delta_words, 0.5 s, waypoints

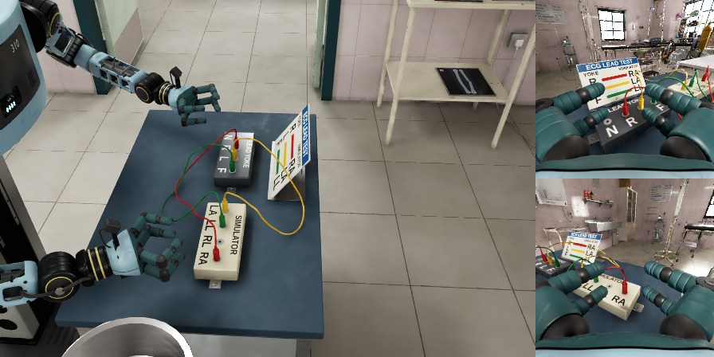R -168 675 629, 91 0 42, 42 -1 -91, 44, tips 19 -30 114, 19 30 114, -19 31 114, -19 -31 115. L -143 675 1079, 84 -1 -54, -53 3 -84, 45, tips 19 30 114, 19 -31 115, -19 -30 114, -19 31 115. Base. Camera 806, 0 64 76, 100 0 0

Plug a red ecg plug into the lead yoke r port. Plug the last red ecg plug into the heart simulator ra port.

R left 7 up 9 near 3 tipaway 0 open 1t500500500i500501500m500500500r500500500 L left 6 up 8 away 3 tipaway 0 close 1t500501500i500500500m500500500r500500500 B500500500
